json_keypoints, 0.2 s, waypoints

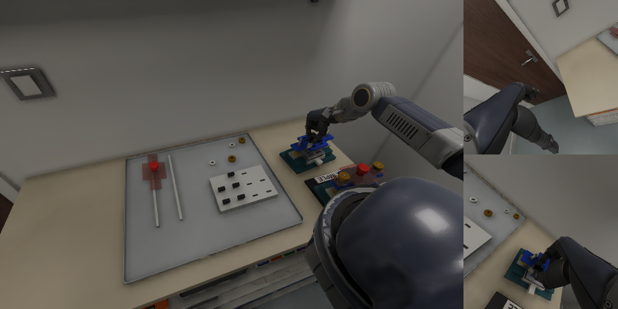R 399 -578 152, 0 0 -100, 98 -19 0, 0, tips 15 35 124, 16 56 125, 6 45 63, -10 42 56, -22 42 51. L 368 451 346, 0 0 -100, -100 0 0, 96, tips 15 12 123, 21 -106 124, 4 -106 125, -13 -107 122, -28 -104 102. Base. Head -34 44. Camera 99 -47 606, 59 -41 -70, -57 -83 0
{"right": {"points": [398.5, -578.1, 271.7, 388.8, -575.8, 151.7, 408.6, -579.6, 151.7], "thumb": [15.0, 35.4, 124.1], "index": [16.4, 56.5, 125.3], "middle": [6.5, 44.8, 63.0], "ring": [-9.8, 42.3, 55.8], "little": [-22.0, 42.1, 50.8]}, "left": {"points": [367.9, 450.7, 466.2, 309.6, 450.6, 346.4, 425.6, 450.5, 346.1], "thumb": [15.1, 12.0, 123.1], "index": [21.1, -105.7, 124.2], "middle": [4.0, -106.2, 125.3], "ring": [-12.5, -106.9, 121.5], "little": [-28.1, -104.4, 102.2]}, "base": [0.0, 0.0, 0.000], "head": [-0.601, 0.768]}

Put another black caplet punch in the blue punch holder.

{"right": {"points": [399.6, -626.2, 273.4, 390.1, -624.9, 153.4, 409.8, -628.3, 153.4], "thumb": [15.9, 46.4, 120.5], "index": [18.0, 45.5, 121.4], "middle": [6.4, 44.9, 63.1], "ring": [-9.9, 42.1, 56.1], "little": [-21.3, 41.3, 51.3]}, "left": {"points": [368.0, 450.8, 466.4, 309.8, 450.7, 346.5, 425.8, 450.6, 346.3]}, "base": [-0.1, -0.1, 0.000]}
